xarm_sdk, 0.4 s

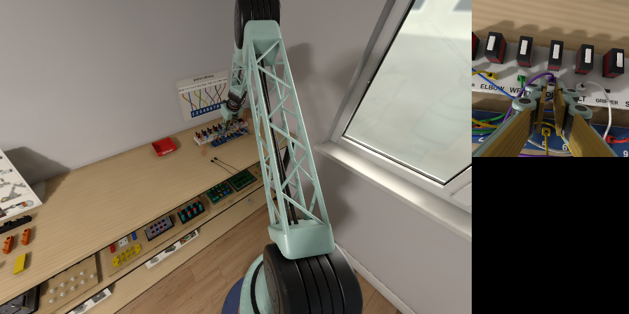R 947 -413 60, 44 0 -90, -1 -100 -1, 11. Base. Camera 47 160 752, 59 -44 -68, -60 -80 0
arm.set_servo_cartesian([947.3, -412.8, 60.4, -179.5, -26.1, -0.9])
arm.set_gripper_position(52)
base.move(0.0, 0.0, 0.0)

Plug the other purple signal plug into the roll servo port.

arm.set_servo_cartesian([945.5, -413.3, 58.4, -179.0, -31.7, -1.3])
arm.set_gripper_position(0)
base.move(0.0, 0.2, 0.0)
